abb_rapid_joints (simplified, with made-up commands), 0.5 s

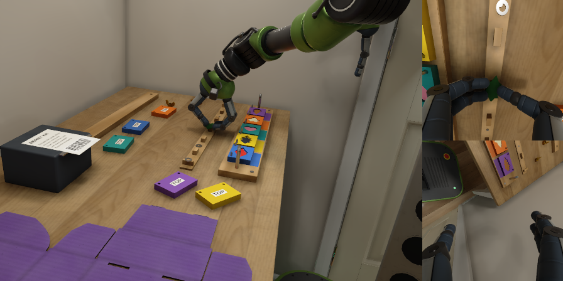R joints 2 -42 136 -1 -110 -2, 230 -225 207, 41 0 -91, 91 0 41, 126, tips 0 -75 146, 12 74 147, -12 74 147. L joints -29 -7 78 -45 -50 -104, 422 107 16, 6 2 -100, 92 39 7, 12, tips 0 15 129, 12 -13 131, -12 -14 131. Torso joints 816. Base. Camera -105 880 373, 52 -76 -39, -80 -59 9
T_ROB_R: MoveAbsJ [2.0,-41.7,135.8,-0.6,-109.9,-2.2], v10, fine, tool0;
T_ROB_R: g_MoveTo 126.1;
T_ROB_R: Set_thumb [0.0,-74.9,145.6];
T_ROB_R: Set_index [11.5,73.7,146.7];
T_ROB_R: Set_middle [-11.5,73.7,146.7];
T_ROB_L: MoveAbsJ [-29.2,-7.3,78.2,-45.3,-50.5,-104.1], v10, fine, tool0;
T_ROB_L: g_MoveTo 11.8;
T_ROB_L: Set_thumb [0.0,15.2,129.5];
T_ROB_L: Set_index [11.5,-13.5,130.6];
T_ROB_L: Set_middle [-11.5,-13.8,130.6];
Set_torso [816.2];
Set_base [0.0,0.0,0.0];

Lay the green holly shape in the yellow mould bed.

T_ROB_R: Set_index [11.5,73.6,146.8];
T_ROB_R: Set_middle [-11.5,73.6,146.8];
T_ROB_L: MoveAbsJ [-29.8,-7.5,80.2,-45.0,-54.2,-102.7], v20, fine, tool0;
T_ROB_L: g_MoveTo 10.5;
T_ROB_L: Set_thumb [0.0,14.6,129.1];
T_ROB_L: Set_index [11.5,-13.0,130.3];
T_ROB_L: Set_middle [-11.5,-13.3,130.4];
